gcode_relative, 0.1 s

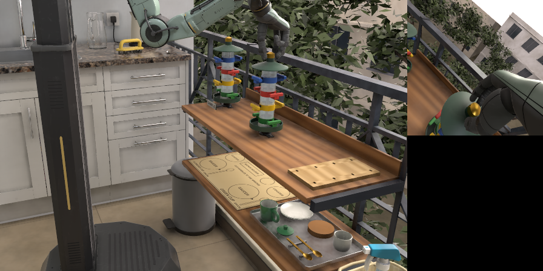R 614 -78 304, 0 -1 -100, 92 40 0, 35, tips 19 29 149, 31 84 150, 8 83 150, -13 48 79. Base. Camera 77 -1511 570, 19 91 -36, 98 -20 1

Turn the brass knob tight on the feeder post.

G91 G1 X0.4 Y-0.3 Z0.2 A0.0 B0.0 C7.5 S35.5
